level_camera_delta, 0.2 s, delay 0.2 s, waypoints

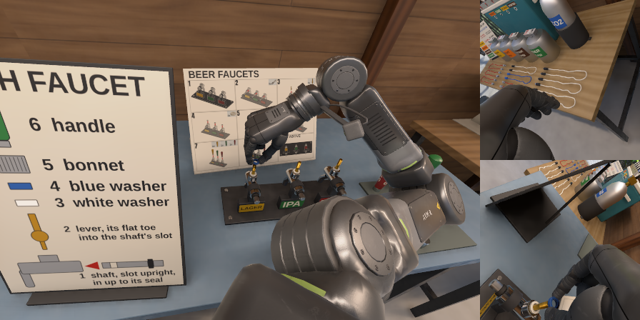R 61 305 345, -12 98 15, -96 -7 -27, 3, tips 15 34 125, 16 59 126, 7 45 62, -11 43 56, -22 41 51. L -398 198 -161, 0 100 0, 86 0 -51, 96, tips 15 12 123, 21 -106 124, 4 -106 125, -13 -107 122, -28 -104 102. Base. Head -59 39. Camera 469, 5 67 74, 100 -8 0

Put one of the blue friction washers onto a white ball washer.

R499520499501500495497t501512496i503487496m500500500r500500500l501500501 L500500500500500500500 B500500500
